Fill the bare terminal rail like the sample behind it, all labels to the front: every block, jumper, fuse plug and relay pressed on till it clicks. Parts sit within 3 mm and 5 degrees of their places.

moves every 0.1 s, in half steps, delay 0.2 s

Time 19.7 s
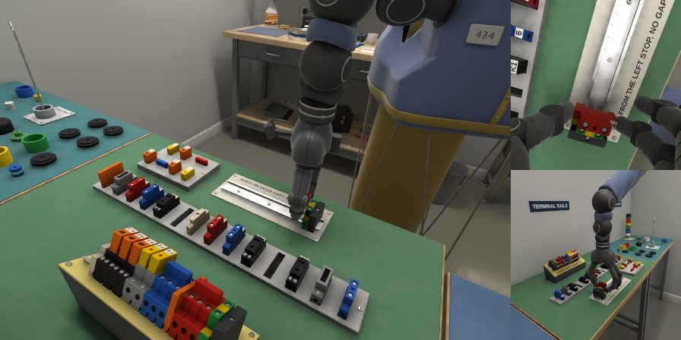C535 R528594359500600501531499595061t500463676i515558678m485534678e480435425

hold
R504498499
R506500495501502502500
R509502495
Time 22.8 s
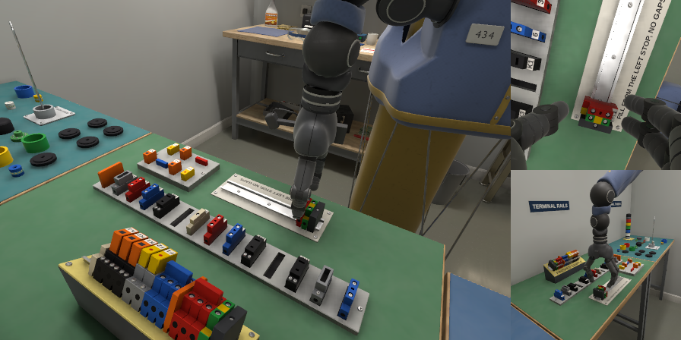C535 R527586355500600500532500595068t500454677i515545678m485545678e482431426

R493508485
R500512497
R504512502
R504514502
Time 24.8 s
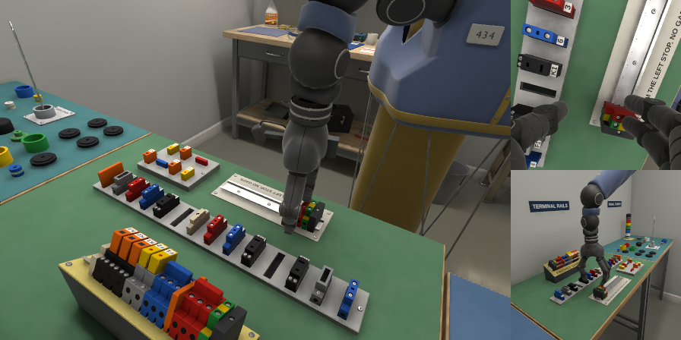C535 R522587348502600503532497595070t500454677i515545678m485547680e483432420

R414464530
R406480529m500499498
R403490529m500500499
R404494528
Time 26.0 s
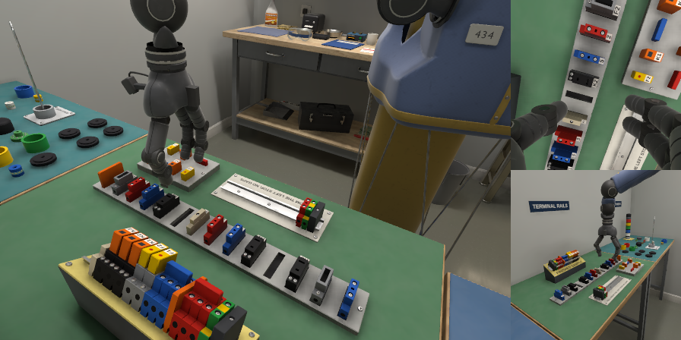C535 R465577364502600499532500595071t500453677i515546678m485546678e473437461

R413522526
R422534524
R450542517
R478540510
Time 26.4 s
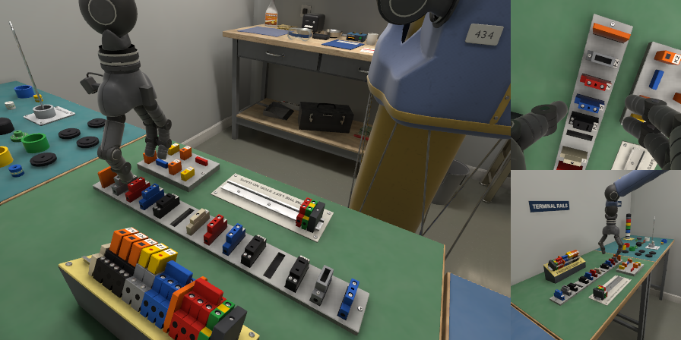C535 R445581370502600499532500595071t500453677i515546678m485546678e472440464

R495522504
hold
hold
hold
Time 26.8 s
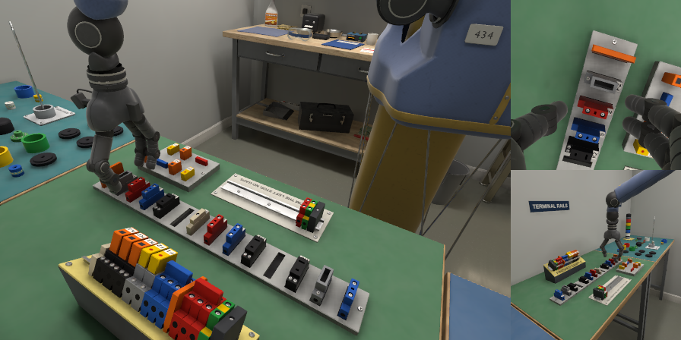C535 R440588372501600500532500595071t500453677i515546678m485546678e469445463

R503518500
R503538500501500502500
R503544503
R503534503
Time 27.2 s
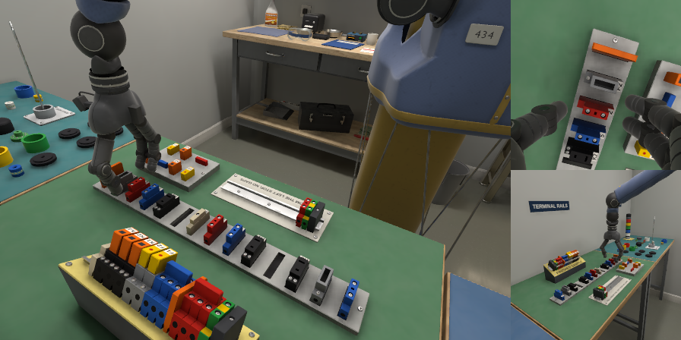C535 R440591371501600500532500595071t500453677i515546678m485546678e469446463

R504516502
hold
R503496500
hold
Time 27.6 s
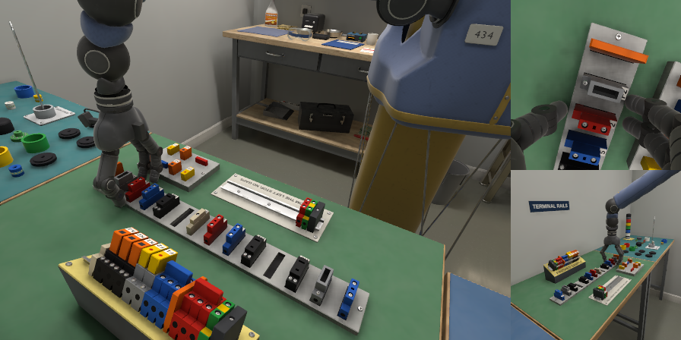C535 R440598372500600500532500595071t500453677i515546678m485546678e467450460

hold
hold
Rt500511500i500513500m500486500
hold
Rt500510500
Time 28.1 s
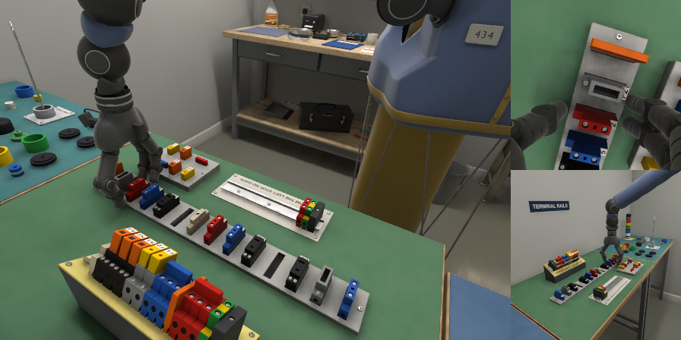C535 R440598372500600500532500595071t500453677i515546678m485546678e467450460

hold
Rt500505499m500494499
Rt500507499m500492499
Rt500509498m500489498
Rt500510498m500487497
Rt500511498m500484496
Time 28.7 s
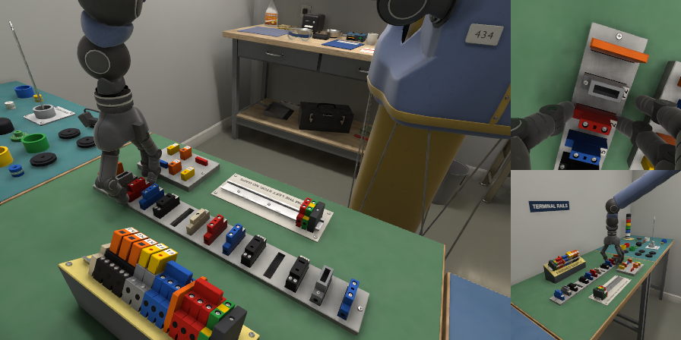C535 R440598372500600500532500595062t500462677i515558678m485535679e467450460

Rt500511497m500482495
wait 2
R504476502t500501500m500497500
R506454501m500495499
R524432498t500502500m500493499
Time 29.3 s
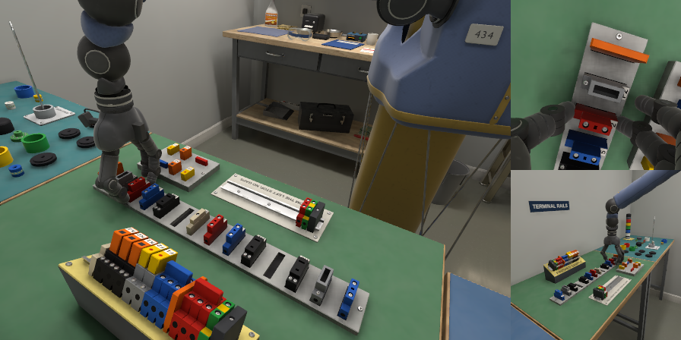C535 R440598372500600500532500595061t500463677i515558678m485535678e467450460

R547424495t500505500m500490498
R575442491500498500500t500507499m500488497
R595468488t500509498m500486496
R607488486
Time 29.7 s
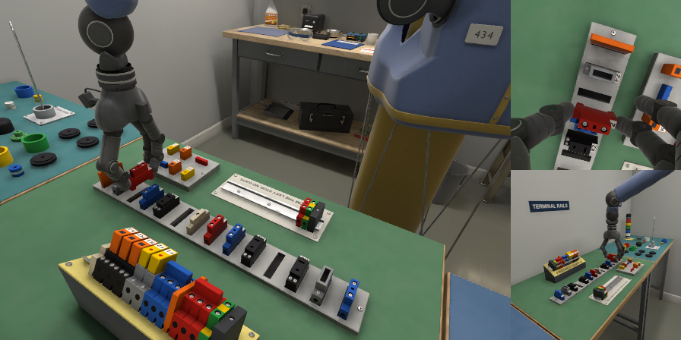C535 R445586371500600500532500595062t500462677i515558678m485535679e470443464

R608496485
R610498486t500504499m500498500
R610498486t500505499m500497500
R611496485t500507498m500495499
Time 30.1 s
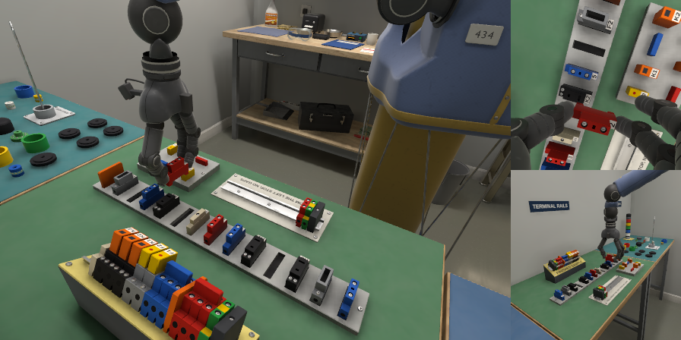C535 R466582368499600500531500595062t500462677i515558678m485534678e472440463

R611496485t500508498m500491499
R608498485499498498500t500509497m500488497
R610500486t500509498m500485497
R610504486
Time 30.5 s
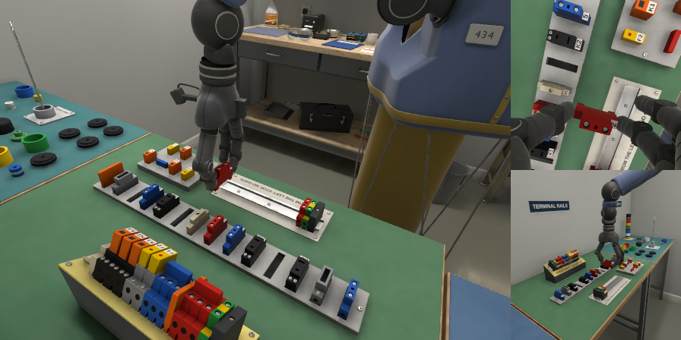C535 R489582365499600500532500595061t500463676i515558678m485536679e473437456

R607512486
R601528486t500500501m500496499
R588540488m500493498
R558548492t500501501m500490497
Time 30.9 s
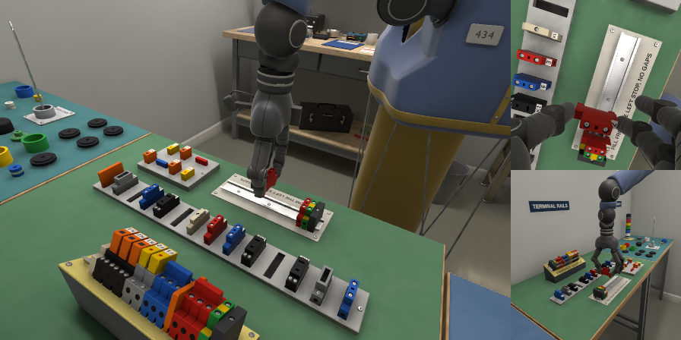C535 R512583363499600500531500595061t500464676i515558678m485536679e476434443

R526546497t500504500m500488496
R508526501t500507499m500488497
Rt500511497m500488497
hold
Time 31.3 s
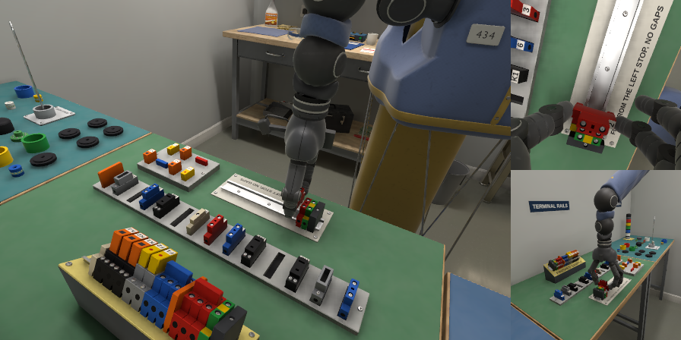C535 R525593361499600500531500595063t500460678i515558678m485533678e478436428

R503498500
R504498499t500503499m500499501
R507498499497500503500t500505499m500498501
R508498501495500507500t500506499m500496501
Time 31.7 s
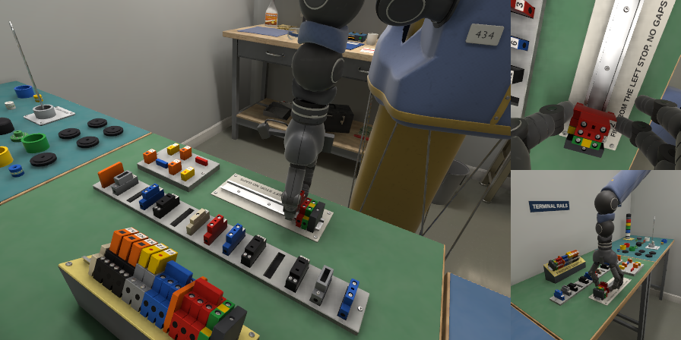C535 R525594361500600500531500595062t500462677i515558678m485534678e478437428

R510500502t500508498m500492500
R507504499t500508498m500488498
R504504499t500508498m500485496
R504504499
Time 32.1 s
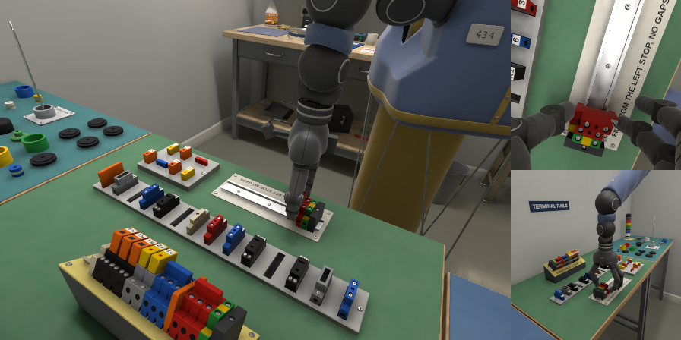C535 R526595361497600498531503595061t500464677i515558678m485537680e478436426

R504504499t500500501m500495498
R503504500t500500501m500493497
Rm500491496
Rt500505500m500489496
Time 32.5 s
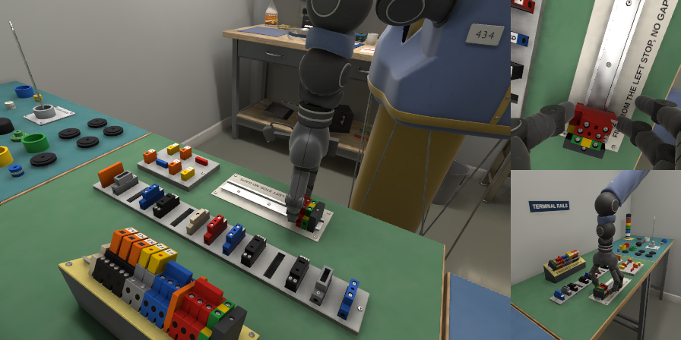C535 R526596360497600497531503595061t500463676i515558678m485535679e478437425

Rt500508498m500489496
Rt500511497m500489498
Rt500497499i500488500m500505499
Rt500489499i500486500m500516499
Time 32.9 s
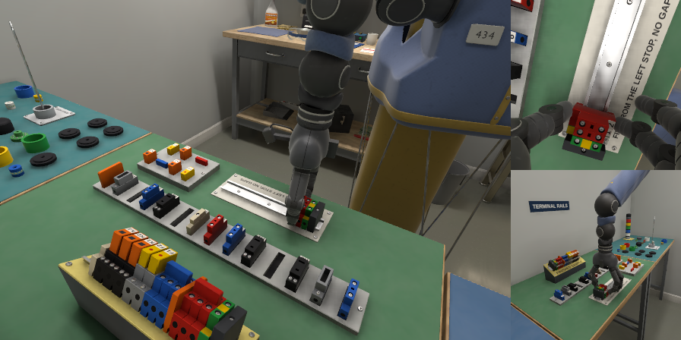C535 R526596360497600498531503595063t500460678i515558678m485533677e478437425

Rt500481500m500521498
Rt500485500m500518499
Rt500498500m500504501
Rt500507500m500495502
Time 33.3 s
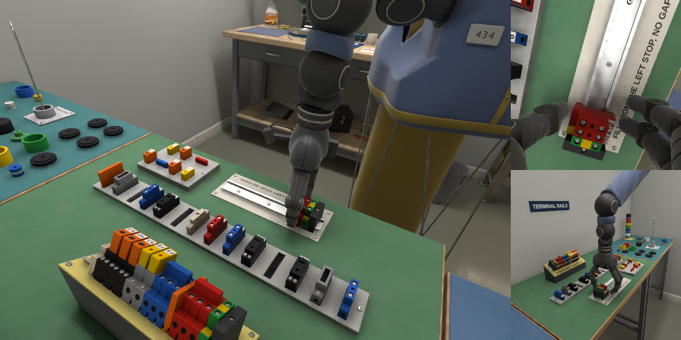C535 R526596360497600498531503595072t500452677i515547678m485545676e478437425

Rt500509500m500492502
hold
Rm500497501
hold
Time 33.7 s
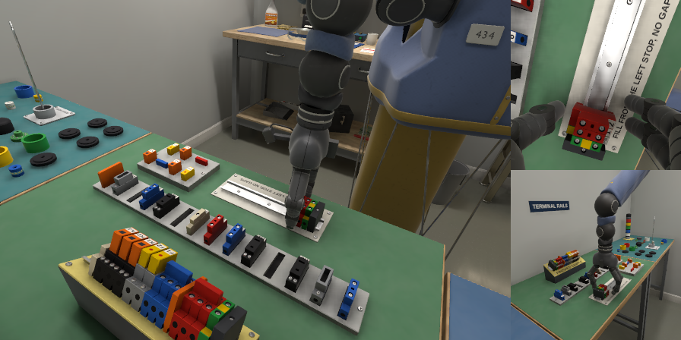C535 R526596360497600498531503595073t500451677i515545678m485548677e478437425

hold
R503480500502502499500
R503464500502502496500t500501500m500499500
R499452496502502496500
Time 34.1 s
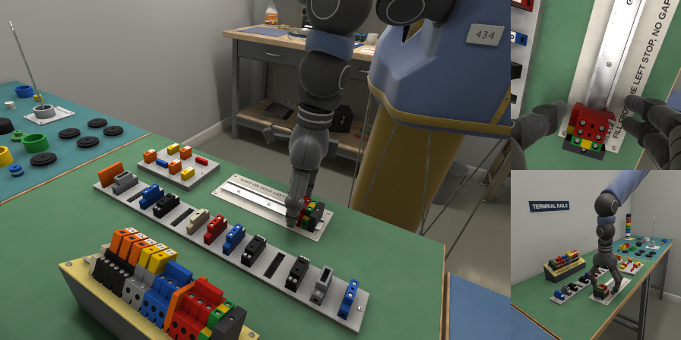C535 R526596360497600498531503595069t500453677i515545678m485545678e478437425

R493452488502502496500
R485466468
R478486456502500499500
R478498456
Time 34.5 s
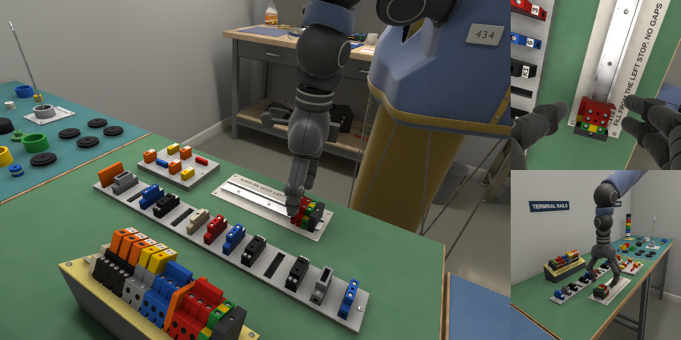C535 R525587358500600499532501595068t500454677i515545678m485544678e479433430

R485504468
R493510485
R500514497
R503516503
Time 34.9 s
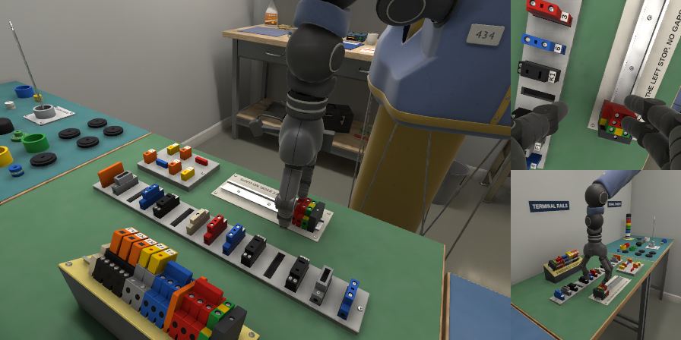C535 R521588350501600500532500595068t500454677i515545678m485544678e481433426

R501520502m500501501
R502522499
R502524499m500501503
R501524502
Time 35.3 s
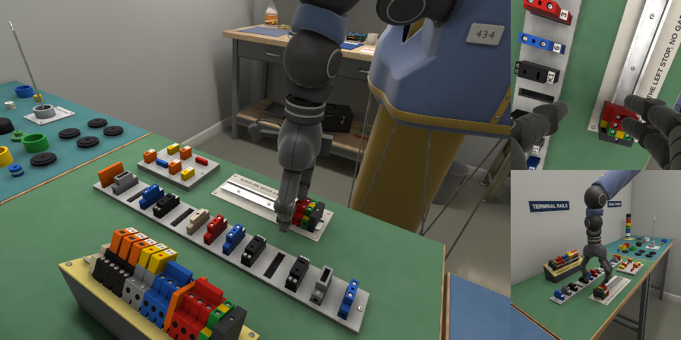C535 R521589350501600501532498595068t500454677i515545678m485544676e481434424

hold
Rm500500505
hold
R503516503t500498500i500501500m500503506
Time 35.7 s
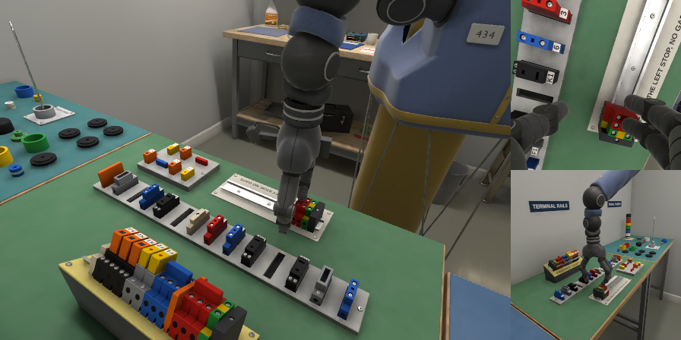C535 R521589350503600503532496595068t500454677i515545678m485545675e481434423

R497482503
R486450501m500504505
R456446497i500501500m500501501
R425460493m500499498
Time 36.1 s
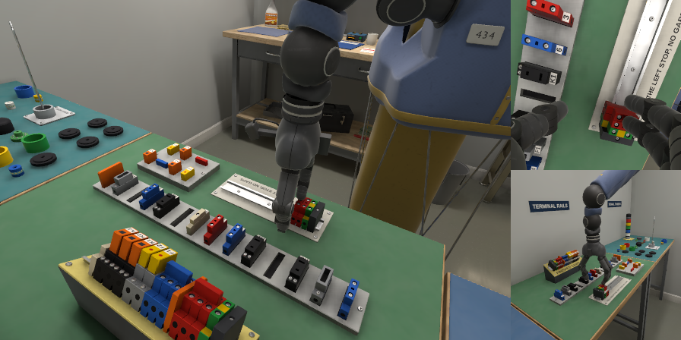C535 R520587349502600502532497595071t500453677i515545678m485547681e481433424

R403482488m500498497
R396496486
R396510486
R408518487
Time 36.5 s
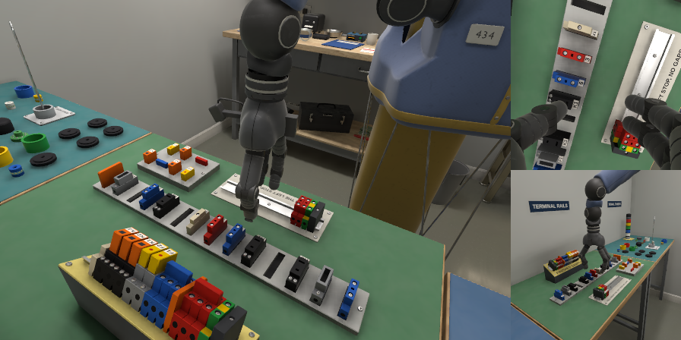C535 R503580347501600500532500595071t500452677i515546678m485546679e479432434

R437528492
R466534496
R490524500
hold
